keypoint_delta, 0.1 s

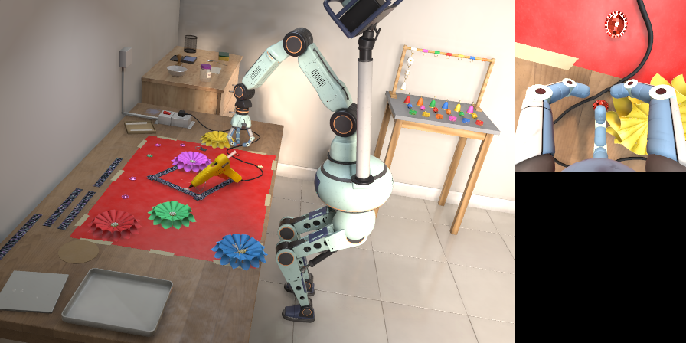R 36 965 2139, 2 99 -15, -94 7 34, 32, tips 0 -25 133, 21 12 133, -20 12 132. Base. Camera 1722, 6 45 89, 99 -13 0

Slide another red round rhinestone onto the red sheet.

R509501516504500497496500500i500500500m498501503 B500500500
